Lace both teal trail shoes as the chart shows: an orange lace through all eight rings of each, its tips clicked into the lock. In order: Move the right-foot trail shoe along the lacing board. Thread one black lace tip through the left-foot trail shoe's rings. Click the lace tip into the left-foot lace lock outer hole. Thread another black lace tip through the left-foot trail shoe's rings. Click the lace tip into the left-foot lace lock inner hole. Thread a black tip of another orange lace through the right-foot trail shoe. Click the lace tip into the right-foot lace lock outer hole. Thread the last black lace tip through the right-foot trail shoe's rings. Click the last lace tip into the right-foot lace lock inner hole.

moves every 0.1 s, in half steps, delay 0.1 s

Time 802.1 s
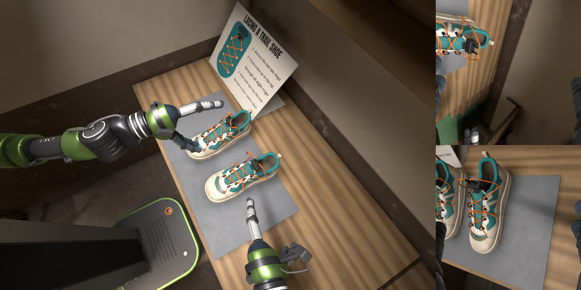C565 R529629255531572561564532430126t500425646i512574647m488574647e442622201 L490615318583553518544418536126t500575646i512426647m488427647e350610299

R475480476 L472478516521508501500
R487490486499506498500
hold
hold
hold
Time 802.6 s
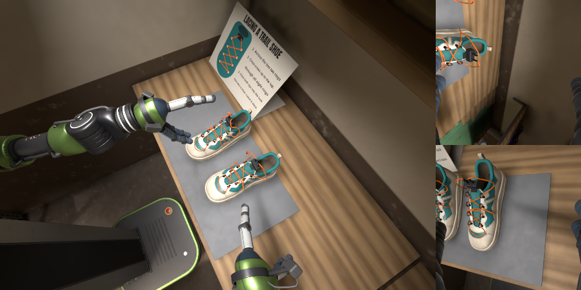C565 R526627252536572559560530426126t500425646i512574647m488574647e437622201 L487612320584551519546415527126t500575646i512426647m488427647e347608294

hold
hold
R499498498 L497500499
hold
L499502498
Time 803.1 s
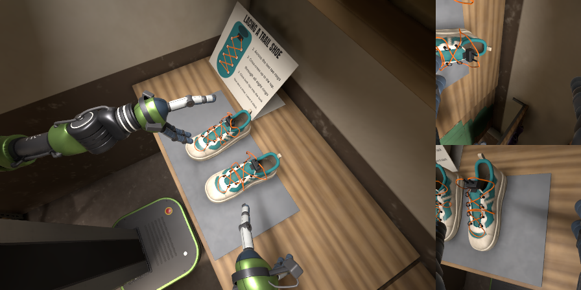C565 R526627252536572559561530426126t500425646i512574647m488574647e437622201 L487612320584551519546415527126t500575646i512426647m488427647e347608294

hold
hold
hold
hold
hold
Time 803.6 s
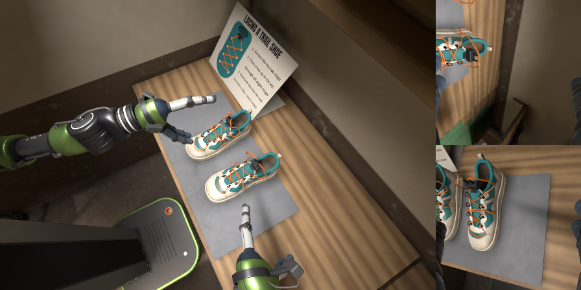C565 R527627252536572559561530426126t500425646i512574647m488574647e437622201 L487612320584551519546415527126t500575646i512426647m488427647e347608295

hold
hold
hold
hold
hold
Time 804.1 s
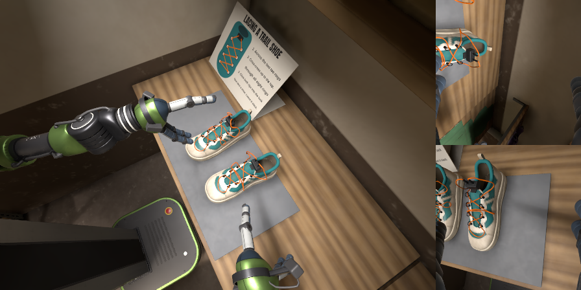C565 R527627252536572559561530426126t500425646i512574647m488574647e437622201 L487612320584551519546415527126t500575646i512426647m488427647e347608295

done
